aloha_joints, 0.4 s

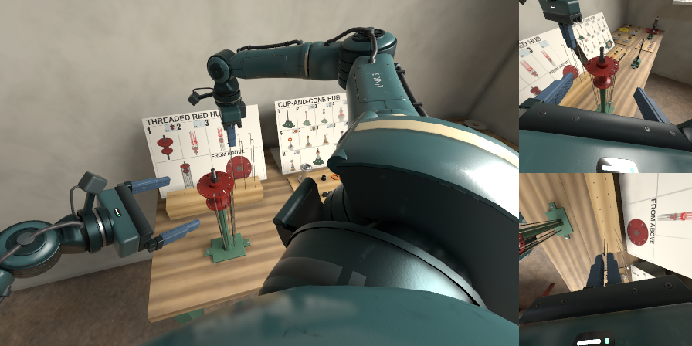R joints 112 71 -121 86 97 -80 -37, 456 -472 278, 0 0 -100, 76 -65 0, 7. L joints 79 12 -98 93 -44 20 -75, 373 -209 314, -17 -92 -34, -94 25 -21, 110. Torso joints 486. Base. Head -55 43. Camera 76 -68 659, 42 -60 -68, -82 -57 0
[1.374, 0.207, -1.708, 1.617, -0.774, 0.354, -1.305, 1.00, 1.948, 1.239, -2.108, 1.502, 1.700, -1.402, -0.649, 0.07, 0.486, 0.000, 0.000, 0.000, -0.965, 0.750]

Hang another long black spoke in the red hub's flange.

[1.374, 0.207, -1.708, 1.617, -0.774, 0.354, -1.305, 1.00, 1.952, 1.239, -2.106, 1.502, 1.700, -1.409, -0.650, 0.00, 0.486, 0.000, 0.000, 0.000, -0.964, 0.750]
